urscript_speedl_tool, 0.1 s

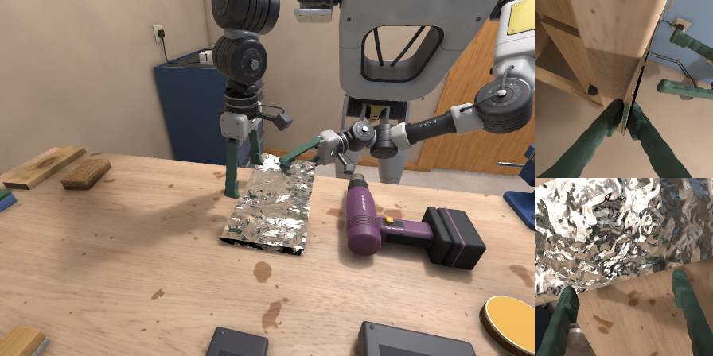R -55 332 503, -2 100 4, -36 3 -93, 121. L 45 382 637, -92 15 -37, -6 -97 -25, 1. Camera 391, -1 56 83, 100 1 0

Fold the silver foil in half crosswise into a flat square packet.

speedl(in_tool([0.030, -0.033, -0.003, 0.19, -0.20, 0.62]), a=5) # right
rq_move(15) # right
speedl(in_tool([-0.091, -0.015, -0.065, -0.04, 0.00, 0.08]), a=5) # left
rq_move(254) # left
